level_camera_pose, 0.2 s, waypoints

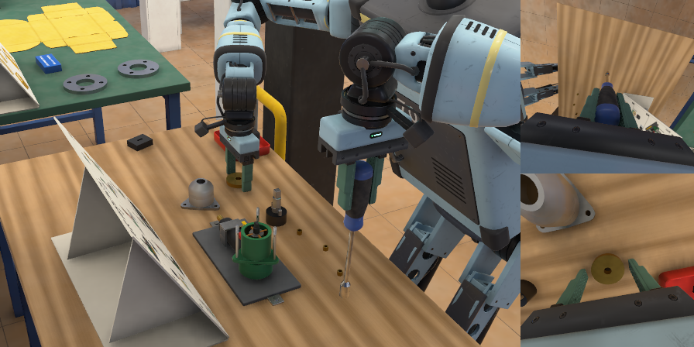R -33 833 1369, 0 100 0, -45 -1 89, 74. L 142 515 802, -1 100 0, -90 -1 -44, 29. Base. Camera 849, 1 51 86, 100 -2 0
R492708592500600500455499589074 L536629451499600500410499456029 B500500500

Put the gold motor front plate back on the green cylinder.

R492708592499600500455499589034 L536629451499600500410499456000
